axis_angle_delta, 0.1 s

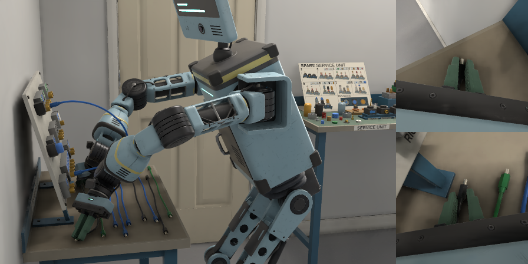R 603 -160 16, 33 -64 -70, -89 -46 0, 18. L 620 329 17, 47 53 -71, 75 -66 0, 12. Base. Camera 611 1815 674, -22 -95 -23, -97 22 1

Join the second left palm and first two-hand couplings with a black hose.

right position: 0.0 0.9 -0.1; rotation: 0.90 0.32 0.30 0.2; gripper: 0.0
left position: 0.0 -0.3 -0.2; rotation: -0.59 0.35 -0.72 0.2; gripper: 0.0
base: 0.0 0.0 0.0
